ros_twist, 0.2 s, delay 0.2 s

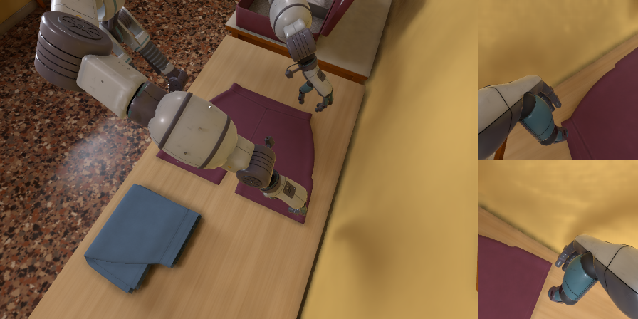R 938 -506 945, -1 2 -100, 100 -2 -1, 50, tips 21 22 153, 30 93 154, 6 93 155. L 907 -70 911, 0 0 -100, -100 0 0, 49, tips 22 -23 153, 30 -93 155, 6 -93 155. Base. Camera 851 -755 1699, -12 39 -91, 91 41 5

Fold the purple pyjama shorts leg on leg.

right_twist: {linear: {x: 0.131, y: 0.014, z: -0.111}, angular: {x: 0.00, y: 0.00, z: 0.00}}
right_gripper: {position: 0.050}
right_thumb: {thumb_x: 0.000, thumb_y: 0.000, thumb_z: 0.000}
right_index: {index_x: 0.000, index_y: 0.000, index_z: 0.000}
right_middle: {middle_x: 0.000, middle_y: 0.000, middle_z: 0.000}
left_twist: {linear: {x: 0.024, y: 0.011, z: -0.056}, angular: {x: 0.00, y: 0.00, z: 0.00}}
left_gripper: {position: 0.050}
left_thumb: {thumb_x: 0.000, thumb_y: 0.000, thumb_z: 0.000}
left_index: {index_x: 0.000, index_y: 0.000, index_z: 0.000}
left_middle: {middle_x: 0.000, middle_y: 0.000, middle_z: 0.000}
cmd_vel: {linear: {x: 0.000, y: 0.000}, angular: {z: 0.00}}
